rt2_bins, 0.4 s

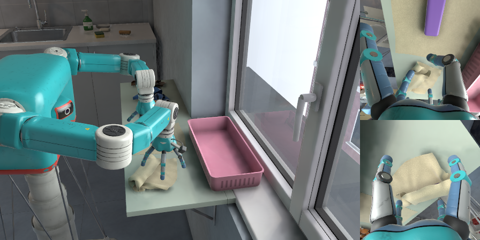R 479 -118 73, -7 0 -100, -99 8 7, 126, tips 0 -73 124, 73 0 123, 0 72 123, -73 0 123. L 423 92 109, 0 0 -100, 58 82 -1, 40, tips 0 27 123, 96 0 109, 0 -27 123, -96 0 108. Base. Camera 465 -1093 768, 7 88 -47, 100 -8 -1

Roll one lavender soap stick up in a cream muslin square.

0 131 128 126 128 126 121 48 128 139 128 115 128 128 128 116 128 141 128 128 128 128 128 128 128 128 173 128 128 128 128 128 128 128 128 128 128 128 128 128 128 128
